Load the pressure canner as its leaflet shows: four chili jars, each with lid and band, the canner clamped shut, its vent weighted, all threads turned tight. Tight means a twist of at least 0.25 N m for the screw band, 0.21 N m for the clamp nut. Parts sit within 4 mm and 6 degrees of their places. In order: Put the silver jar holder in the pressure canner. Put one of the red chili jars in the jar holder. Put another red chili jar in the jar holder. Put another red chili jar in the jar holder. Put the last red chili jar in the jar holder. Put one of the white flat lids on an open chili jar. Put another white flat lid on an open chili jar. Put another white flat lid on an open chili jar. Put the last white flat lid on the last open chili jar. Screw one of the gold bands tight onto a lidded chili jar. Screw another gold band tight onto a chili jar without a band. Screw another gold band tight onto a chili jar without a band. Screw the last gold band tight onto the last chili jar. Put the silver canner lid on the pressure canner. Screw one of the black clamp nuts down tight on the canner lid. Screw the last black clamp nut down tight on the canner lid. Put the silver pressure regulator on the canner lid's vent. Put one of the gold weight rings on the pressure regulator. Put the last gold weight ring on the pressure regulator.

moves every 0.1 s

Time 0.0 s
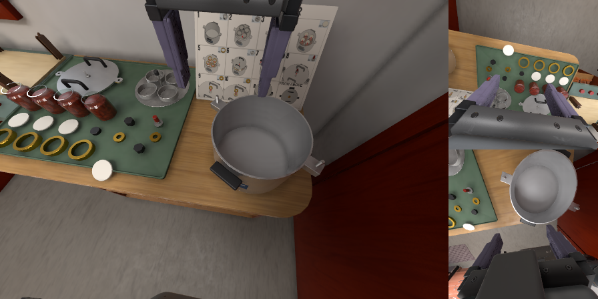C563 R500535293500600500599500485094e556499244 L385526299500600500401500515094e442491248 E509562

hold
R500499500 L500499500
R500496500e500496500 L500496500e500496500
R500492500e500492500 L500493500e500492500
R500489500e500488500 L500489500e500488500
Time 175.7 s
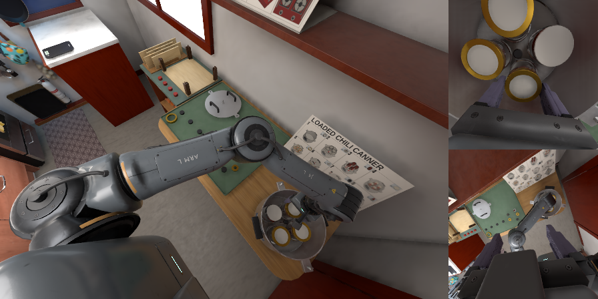C563 R556514282505598519542516410094e552496201 L576674267500600500443500582071e514575293 E547563

hold
hold
L500503500500510500500
L500503500500522500500
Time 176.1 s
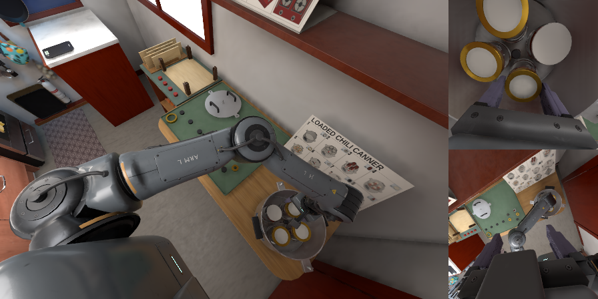C563 R556514282504598519542516410094e552496201 L576674267500600500453500588071e515574293 E547563

L500503500500534500500
L499503499500544500500
L499503499500550500500
L499503499500552500500e500497498
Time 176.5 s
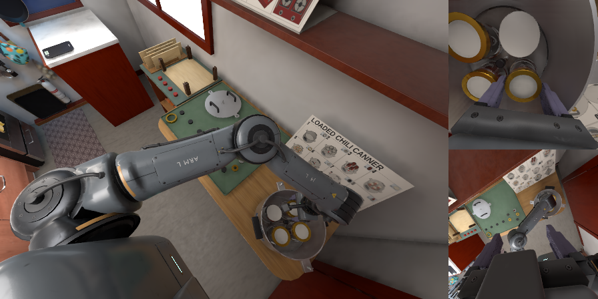C563 R556514282505598519542516410094e552496201 L576674267500600500518500598071e515570291 E547563

L499503499500553500500e498505501
L499503499500553500500e500505501
L499503499500554500500e501500499
L499503499500554500500e500499499
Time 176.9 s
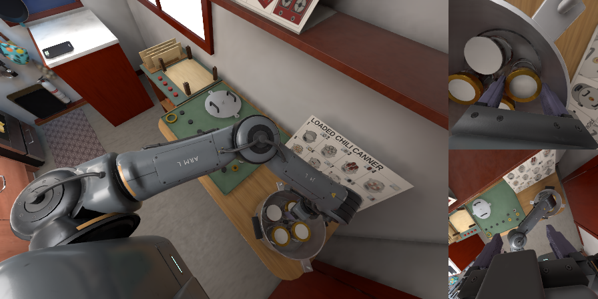C563 R556515282505598519542516410094e552496201 L576675267500600500584500555071e515571292 E547563

L499503499500554500500e500502500
L499503499500554500500e500502500
L499503499500553500500e501502500
L499503499500553500500e500502500
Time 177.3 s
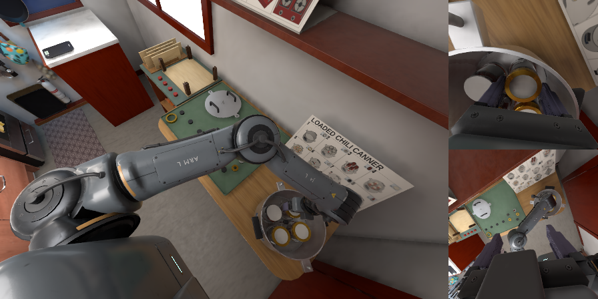C563 R556514282505598519542516410094e552496201 L576675267500600500599500487071e515571292 E547563

L499503499500554500500e501502500
L499503499500554500500e499502500
L498503499500554500500e499501501
L498503499500554500500e501502501
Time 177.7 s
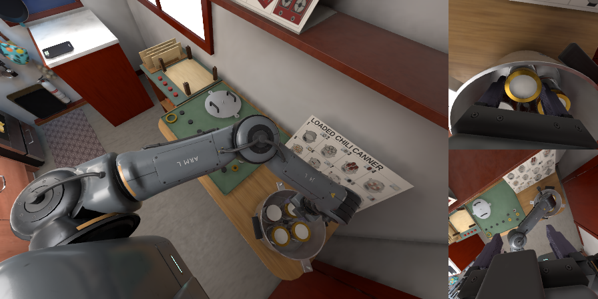C563 R556514282505598519542516410094e551496201 L576675267501600500550500413071e515571292 E547563

L498503499500554501500e499503499
L499503500500553501500e500502498
L499503500500553500500e501501500
L499503500500554500500e500502500
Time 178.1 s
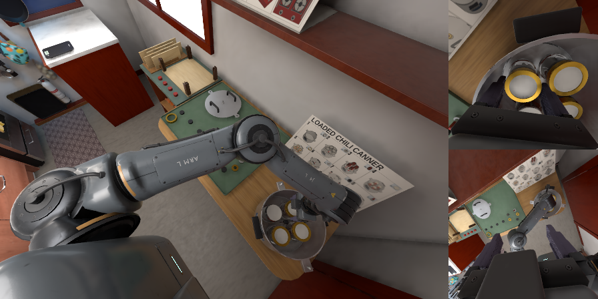C563 R556514282504598519542516410094e552496201 L576675267500600500472500404071e515571292 E547563

L499503500500554500500e501499499
L499503500500554500500e501502500
L499503500500554500500e500502500
L499503500500553500500e501503500
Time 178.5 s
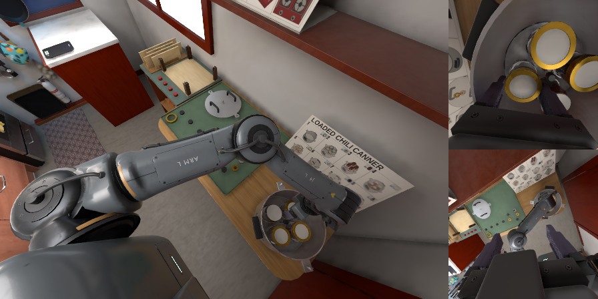C563 R556514282505598519542516410094e551496201 L576675267500600500416500446071e515571292 E547563

L499503500500550500500
L499503500500545500500
L499502500500534500500
L499502500501523500500
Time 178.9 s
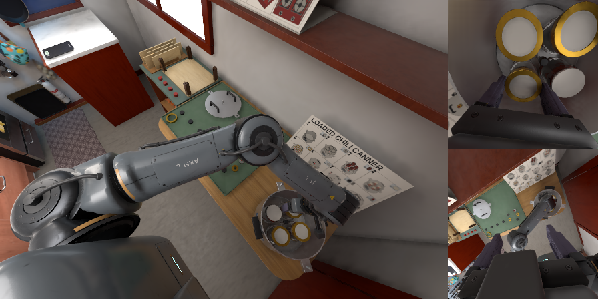C563 R556515282505598519542516410094e551496201 L576675267500600500401500512071e516568290 E547563

L499502500501512500500
L499502500500504500500
hold
hold
L499502500500501500510
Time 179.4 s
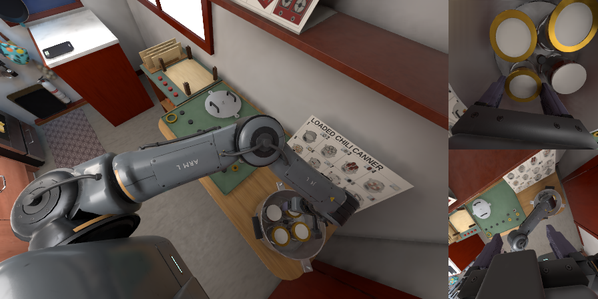C563 R556515282505598519542516410094e551496201 L576675267500600500402500518071e516567290 E547563

L499502500500501500506
L499502500500500500500
hold
hold
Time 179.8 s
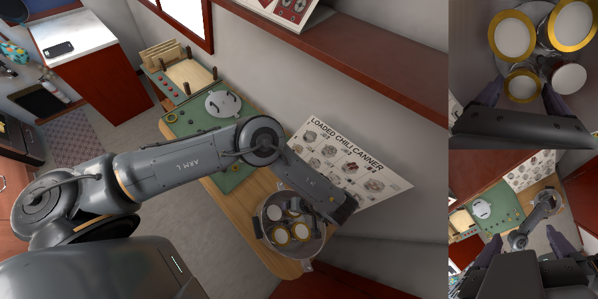C563 R556515282504598519542516410094e552496201 L576676267500600500402500519077e516567290 E547563

hold
L500498500500497500500
L501494500500492500500
L501492500500484500500
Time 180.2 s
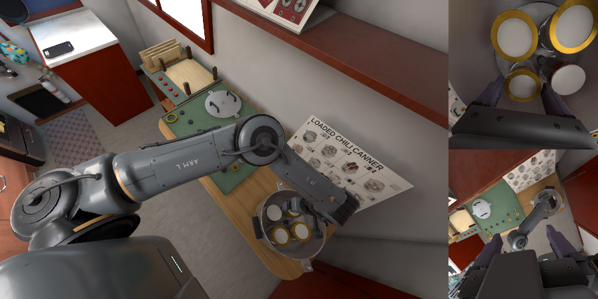C563 R556515282504598519542516410094e551496201 L576675267500600500401500513077e516567290 E547563

L500493500500475500500
L500495501500473500500
L500496500500476500500
L500498500500483500500
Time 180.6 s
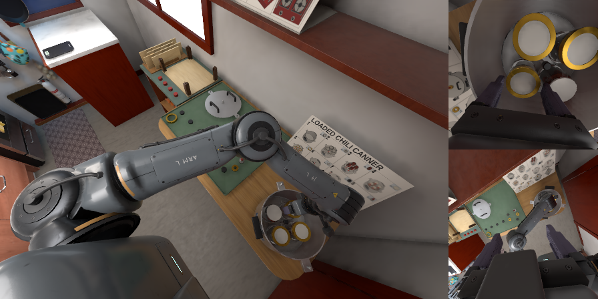C563 R556515282504598519542516410094e551496201 L576672267500600500403500476077e515568292 E547563

L500499500
hold
L500500500500500500500
hold
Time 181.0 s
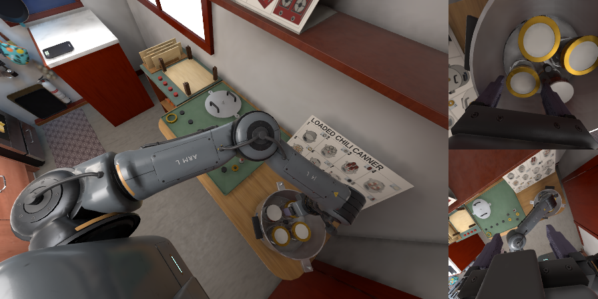C563 R556515282504598519542516410094e551496201 L576672267500600500405500469077e515569292 E547563

L500500500500495500478
L500500500500486500500
L500501500500475500500
L500501500500464500500
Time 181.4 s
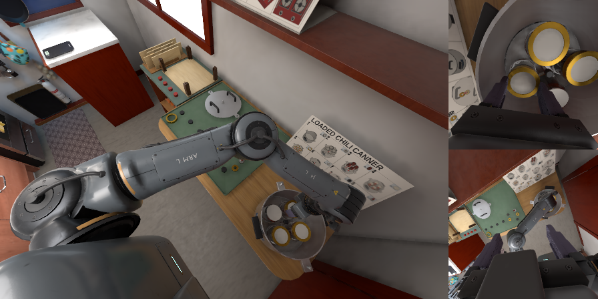C563 R556515282504598519542516410094e551496201 L576672267500600500418500443055e515571293 E547563

L500500500500456500500
L500500500500452500500
L500500500500450500500
L500500500500449500500e500508501
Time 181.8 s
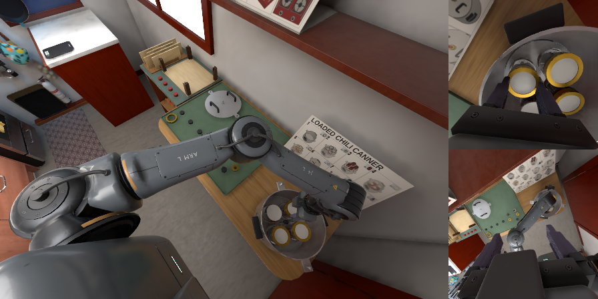C563 R556515282504598519542516410094e551496201 L576672267500600500478500402055e514576295 E547563

L500500500500450500500e502498499
L500500500500450500500
L500500500500450500500e500501500
L500500500500450500500e502499499
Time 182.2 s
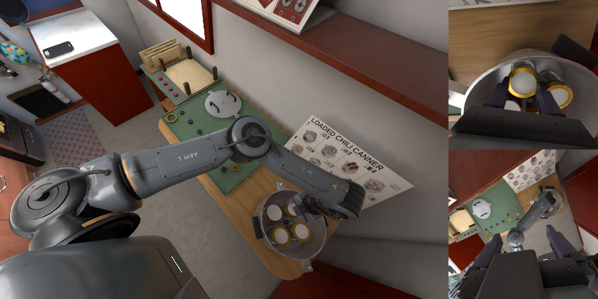C563 R556515282504598519542516410094e552496201 L576672267500600500544500410055e513577295 E547563

L501499500500450500500e502499499
L500500500500449500500e500499500
L500500500500451500500e500498500
L500500500500454500500
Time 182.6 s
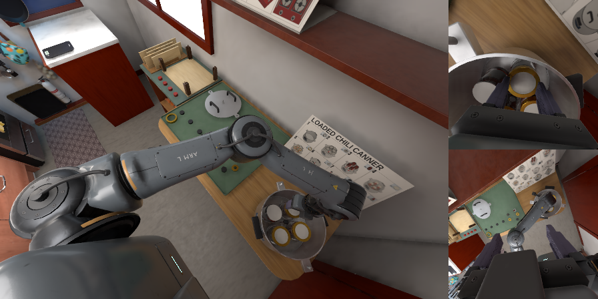C563 R556514282504598519542516410094e551496201 L576672267500600500596500473055e514576295 E547563

L500500500500461501500e500501498
L499500500500471501500
L500502500500482500500e500500500
L499507500
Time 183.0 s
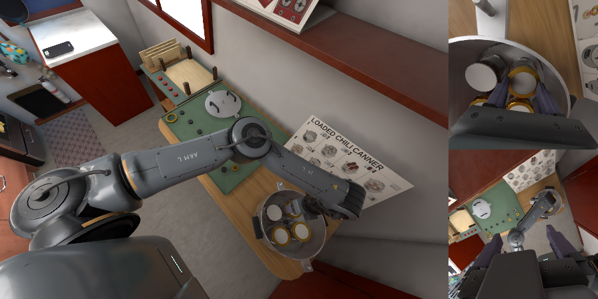C563 R556514282504598519542516410094e551496201 L576672267500600500599500512055e514577294 E547563

L499507500500504500500
L499505499500515500500
L499506499500528500500
L498508499500540500500
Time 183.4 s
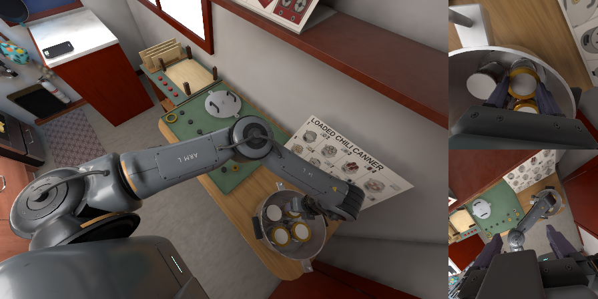C563 R556514282505598519542516410094e551496201 L576673267500600500598500482055e514576294 E547563

L498509499500548500500
L498511499500552500500
L497513499500553500500
L496515499500554500500e503500496
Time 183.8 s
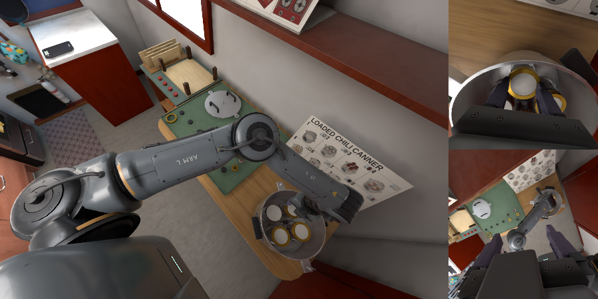C563 R556514282505598519542516410094e551496201 L576673267500600500558500418055e515570292 E547563

L496516499500554500500e500509499
L495518499500554500500e501513500
L495519499500554500500e500511499
L495519500500554500500e501510499
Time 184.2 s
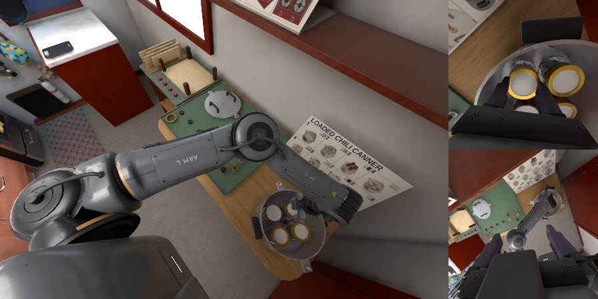C563 R556514282505598519542516410094e551496201 L576673267500600500481500402055e515570292 E547563

L495519500500554500500e500510499
L495519500500554500500e501511499
L494518500501553500500e500510499
L494518500501554500500e500512500
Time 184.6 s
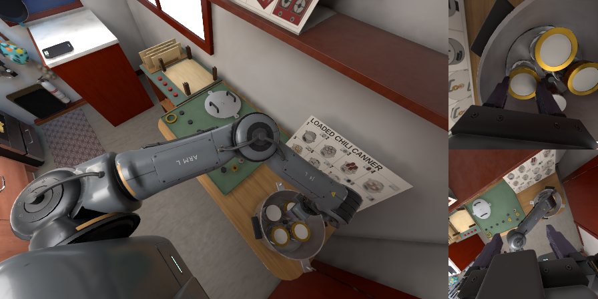C563 R556515282505598519542516410094e551496201 L576674267500600500416500445055e515570292 E547563

L495518500500552500500e501514500
L495518500500549500500e501510499
L495519499501541500500
L494518499501530500500
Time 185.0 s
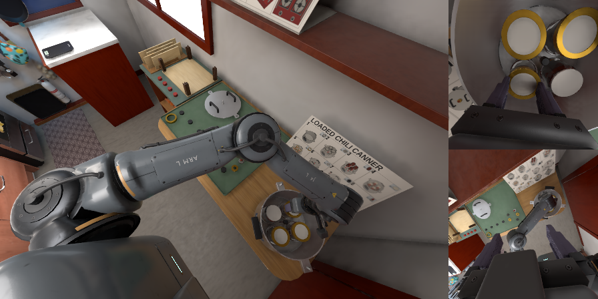C563 R556514282505598519542516410094e551496201 L576673267500600500400500507055e515569292 E547563

L494518499500518500500
L494518499500509500500
hold
hold
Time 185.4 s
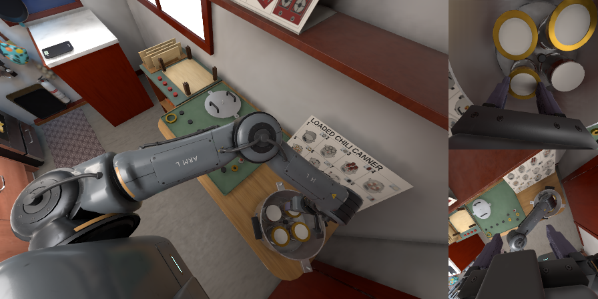C563 R556514282505598519542516410094e551496201 L576673267500600500402500517055e515568291 E547563

L495509499500500500522
L494498499500499500500
L494479502500498500500
L495459507500495500500
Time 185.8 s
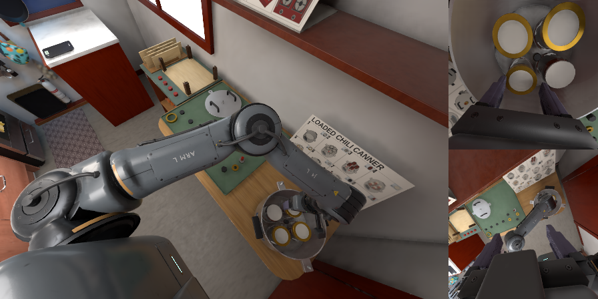C563 R556514282504598519542516410094e551496201 L574667268500600500401500514076e514565294 E547563

L487452516500491500500
L475458523500486500500
L465473531500481500500
L458487536499477500500
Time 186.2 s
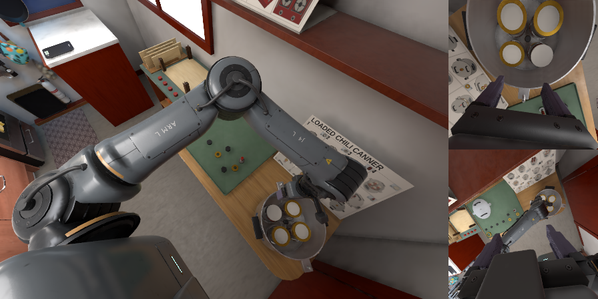C563 R556514282504598519542516410094e551496201 L562651279501600500401501490077e504553308 E547563

L454497539499475501500
L454503540500474501500
L455507539500474501500
L455509539500474501500
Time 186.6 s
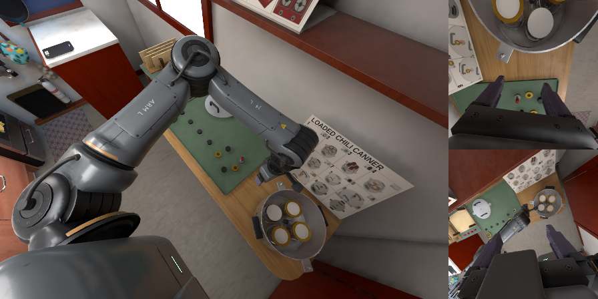C563 R556514282504598519542516410094e551496201 L542652297500600500413500451077e485554327 E547563

L455511539500474500500
L455512539500474500500
L455512539500474501500
L456512538500474501500
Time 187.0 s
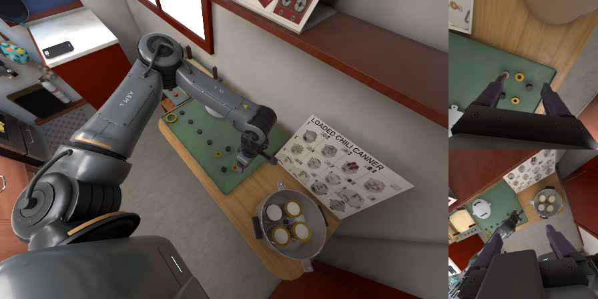C563 R556514282504598519542516410094e551496201 L522657314500600500439500421077e463558339 E547563

L456512538500474500500e449506513
L456512538500474500500
L455511539500474500500
L455512539500474500500
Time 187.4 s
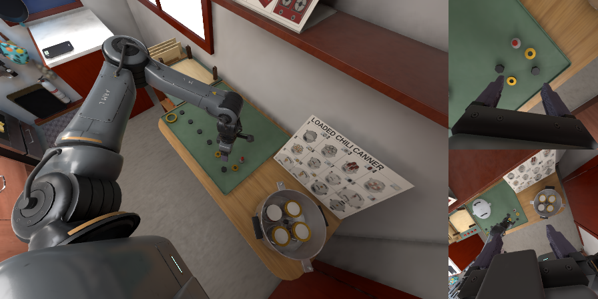C563 R556514282504598519542516410094e551496201 L502662331500600500475500403077e440561343 E547563

L456512539500474500500
L456512538500475501500e458507496
L456512538501475501500e461506494
L456511539501474500500e462506492
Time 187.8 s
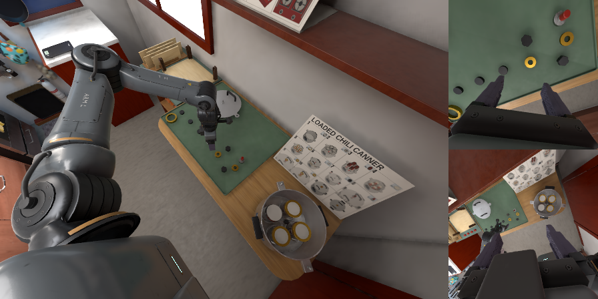C563 R556514282504598519542516410094e551496201 L482667348500600500515500401077e419565342 E547563

L455511539500474500500
L456511539500474500500
L456512538500474500500
L456511538501474500500
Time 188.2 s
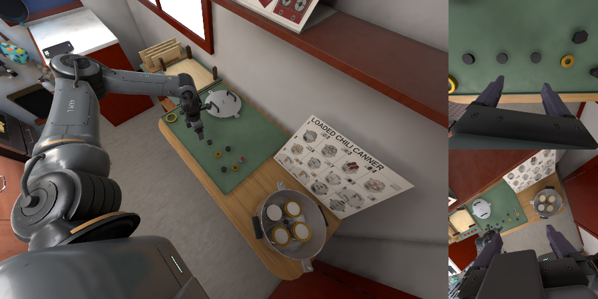C563 R556514282504598519542516410094e551496201 L462673365500600499553499415077e405568337 E547563

L456511538501474500500
L456511539500474500500
L456512539500475500500e495503498
L456512539501474501500e501502501
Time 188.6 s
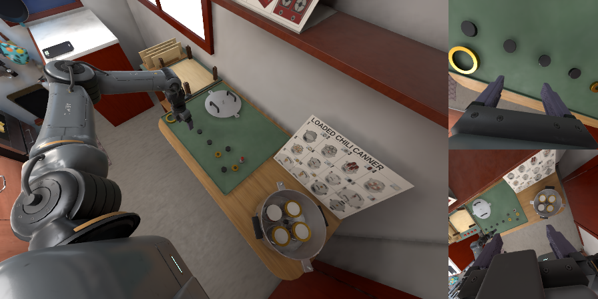C563 R556514282504598519542516410094e551496201 L442678382500600499582500443077e400571335 E547563

L456511538501474501500e505503503
L456511538500475500500
L457510537500475500500
L462510534501477500500
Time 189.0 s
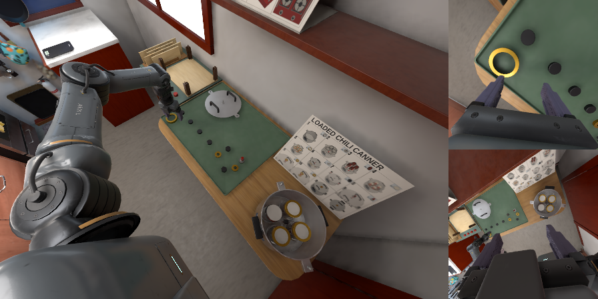C563 R556514282505598519542516410094e551496201 L423683399500600499598500478077e405574337 E547563

L470508527501482500500
L479506518501488501500
L488503511501493501500
L494502506500496500500
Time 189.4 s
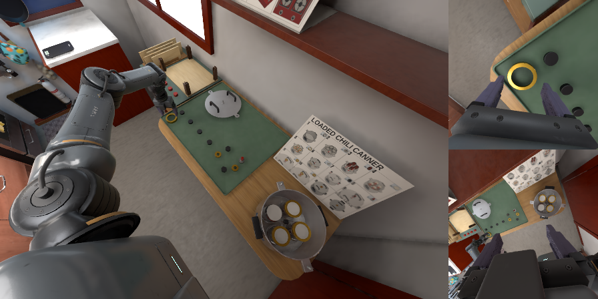C563 R556514282505598519542516410094e551496201 L415685406500600500600500495077e411579339 E547563

L497501503
hold
hold
hold
L500510500500500500509
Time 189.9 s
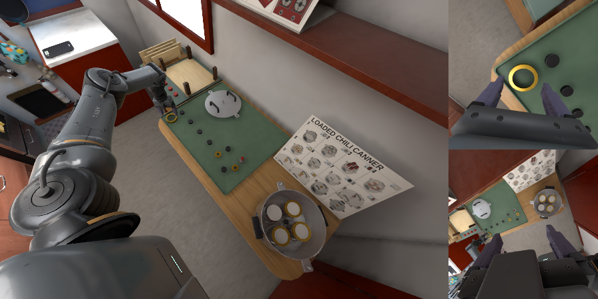C563 R556514282504598519542516410094e551496201 L415685406500600500600500496077e413580339 E547563

L500519499
L501521498
L500517500
L500512501
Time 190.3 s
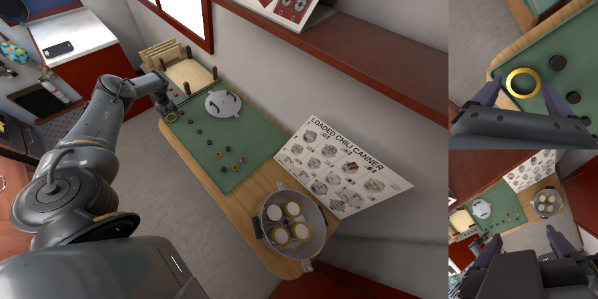C563 R556514282504598519542516410094e551496201 L415693406500600499600500496086e417585339 E547563

L500507500
L500503501
hold
hold
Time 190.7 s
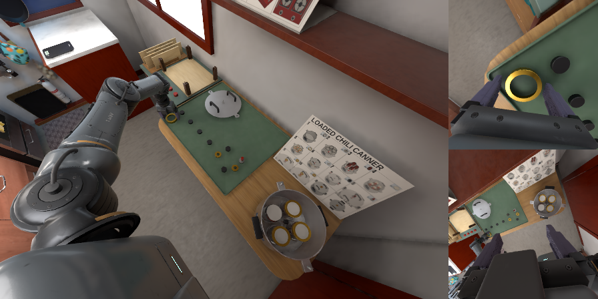C563 R556514282504598519542516410094e551496201 L415695406500600499600500496086e418587339 E547563

L500501500501500500460
L500501500501501500460
L500501500500501499460
L500501500500500499500
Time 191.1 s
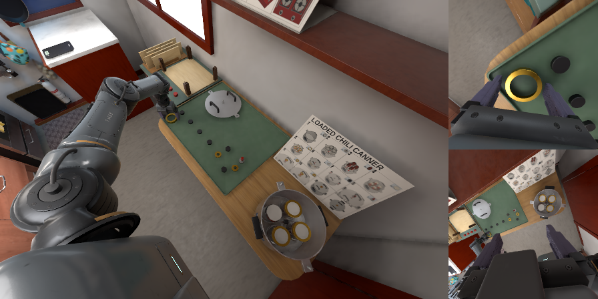C563 R556514282504598519542516410094e551496201 L414695406499600500600501496085e418587339 E547563

L501501500500500499460
L501500500500500500490
L501499500500500500490
L501491499500500500490
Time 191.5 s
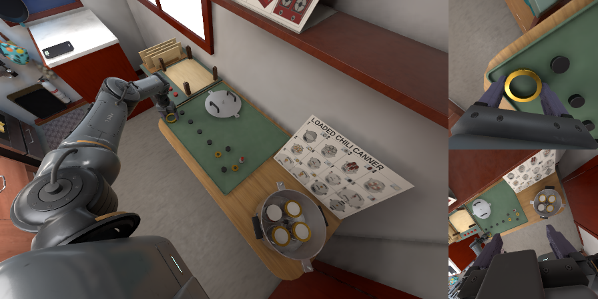C563 R556514282504598519542516410094e551496201 L415695406500600500600500496071e418587339 E547563

L502481497500499500500
L509471491500496500500
L519466481500493500500
L529470470500489500500
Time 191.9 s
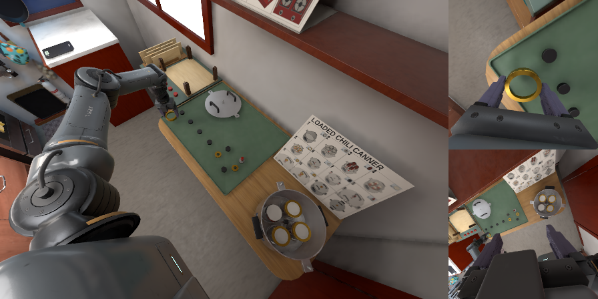C563 R556514282504598519542516410094e551496201 L419683402500600501600500502071e406576337 E547563

L536478461499486500500
L541485457499484500500
L542488457499483500500
L542489457499484500500
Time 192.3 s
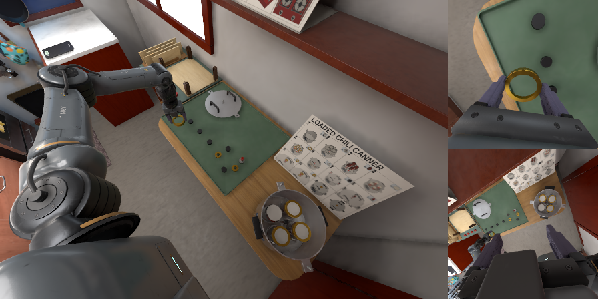C563 R556514282504598519542516410094e551496201 L436675384499600501597500525071e395572333 E547563

L541489457499484500500e498495500
L542490456499484499500e503495502
L542490456499484499500
L542490457499484500500
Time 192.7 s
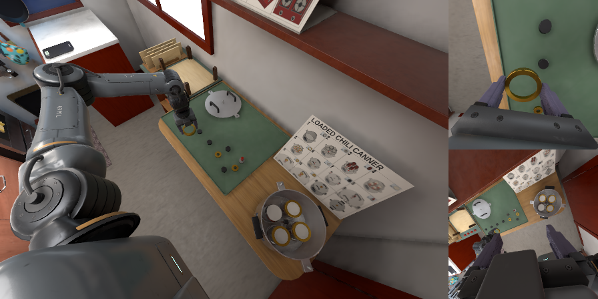C563 R556514282504598519542516410094e551496201 L455670365500600500588500548071e396571333 E547563

L542489457499484500500
L542489457500484500500
L541489457499483500500e528496513
L541489457499483500500
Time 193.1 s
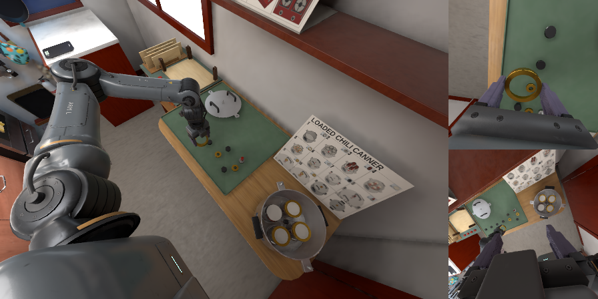C563 R556514282505598519542516410094e551496201 L473665346500600500573500568071e406570338 E547563

L541488458500484500500
L541489457499484500500e543494512
L542489457499484500500e550487509
L542489458500484500500e557481506
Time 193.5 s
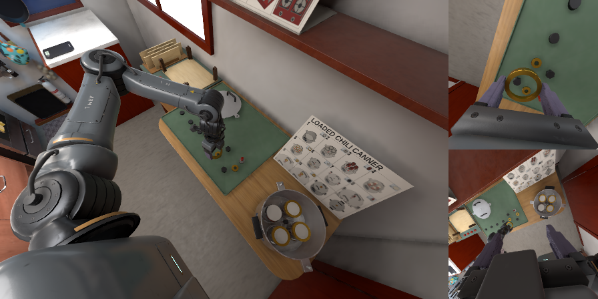C563 R556515282505598519542516410094e551496201 L492661327500600500555500584071e425567343 E547563

L541489458500483500500e560478501
L541488458499483500500e558480497
L541489457499484500500e557488493
L542489457500484500500e559485487
